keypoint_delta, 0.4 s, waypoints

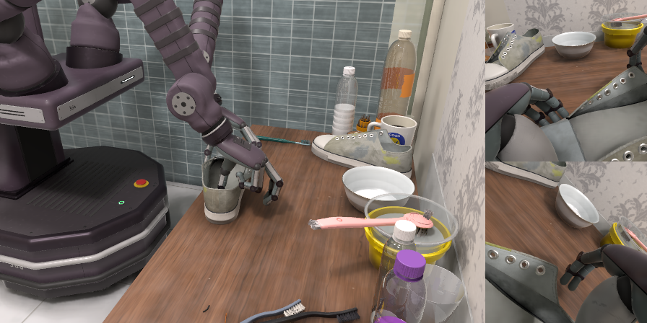R 6 476 760, -1 100 -5, 100 1 -7, 75, tips 15 -3 139, 23 87 141, 7 87 140, -9 32 70, -22 32 63. L -35 487 949, -3 87 -50, -100 0 7, 98, tips 15 14 140, 21 -99 140, 4 -98 140, -13 -93 136, -28 -96 121. Camera 521, 0 46 89, 100 0 0

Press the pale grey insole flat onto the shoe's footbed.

R496522499499501501508498502t499500500i500500500m500499500r500500499l500500500 L501500500515500499483500501t501497501i500504500m500501500r500500500
